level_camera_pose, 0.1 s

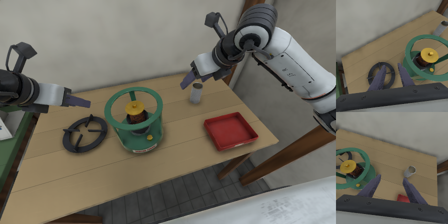R 95 311 406, -26 84 49, 89 0 46, 80. L -307 340 325, 6 82 57, 99 1 -12, 42. Base. Head -13 50. Camera 585, 0 77 64, 100 0 0
R524578352474584549589500546080 L423585331506582557599501488042 B500500500 E500500

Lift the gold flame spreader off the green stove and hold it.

R524578352474583549589500546080 L435581332508582556599501485042 E501500
